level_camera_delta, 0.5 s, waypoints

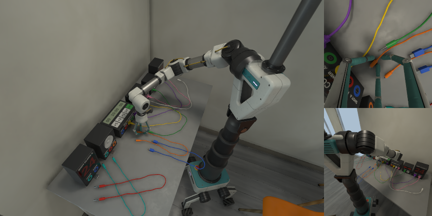R -105 1015 716, -5 100 0, 21 1 -98, 24, tips 0 -19 200, 16 9 200, -16 9 200. Base. Camera 1029, 3 73 68, 100 -4 0

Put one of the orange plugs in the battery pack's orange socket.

R500502500500500500486t500508500i494496500m506496500
